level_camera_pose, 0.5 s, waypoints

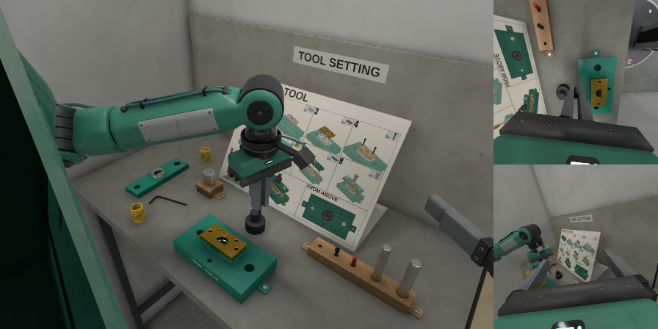R 268 240 274, -20 7 98, 98 5 19, 110. L 26 411 476, 1 100 1, -82 1 -57, 9. Base. Camera 555, 0 56 83, 100 0 0
R567560319480507598598505519110 L506603369501600501418501443009 B500500500

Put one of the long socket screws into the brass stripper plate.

R567560318 L487603370501600500446500416000
